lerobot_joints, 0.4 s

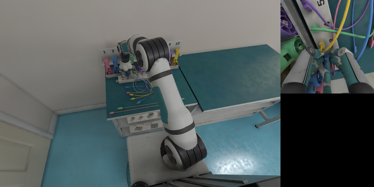R joints -15 48 76 0 56 -95, 687 166 49, 0 0 -100, -33 94 0, 21, tips 0 -20 146, 17 -5 145, 10 14 145, -11 15 145, -17 -6 145. Torso joints 622. Base. Head -10 56. Camera 13 176 756, 55 -10 -83, -17 -99 0
{"j1.pos": -14.7, "j2.pos": 48.2, "j3.pos": 75.6, "j4.pos": 0.3, "j5.pos": 56.2, "j6.pos": -94.8, "grip.pos": 13, "thumb_x.pos": 0.0, "thumb_y.pos": -20.1, "thumb_z.pos": 145.9, "index_x.pos": 17.1, "index_y.pos": -5.4, "index_z.pos": 145.0, "middle_x.pos": 10.0, "middle_y.pos": 14.1, "middle_z.pos": 144.7, "ring_x.pos": -10.9, "ring_y.pos": 14.7, "ring_z.pos": 145.0, "little_x.pos": -17.2, "little_y.pos": -5.6, "little_z.pos": 145.2, "t1.pos": 621.6, "forward.pos": 0.0, "left.pos": 0.0, "turn_left.pos": 0.0, "pan.pos": -9.8, "tilt.pos": 55.8}

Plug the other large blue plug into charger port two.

{"j1.pos": -14.8, "j2.pos": 45.8, "j3.pos": 75.4, "j4.pos": 0.2, "j5.pos": 58.7, "j6.pos": -94.7, "grip.pos": 27, "thumb_x.pos": 0.0, "thumb_y.pos": -29.8, "thumb_z.pos": 146.9, "index_x.pos": 26.7, "index_y.pos": -8.9, "index_z.pos": 146.7, "middle_x.pos": 19.1, "middle_y.pos": 26.4, "middle_z.pos": 147.7, "ring_x.pos": -17.2, "ring_y.pos": 22.9, "ring_z.pos": 146.8, "little_x.pos": -27.6, "little_y.pos": -9.3, "little_z.pos": 146.7, "t1.pos": 621.8, "forward.pos": 0.0, "left.pos": -0.1, "turn_left.pos": 0.0, "pan.pos": -9.9, "tilt.pos": 55.7}
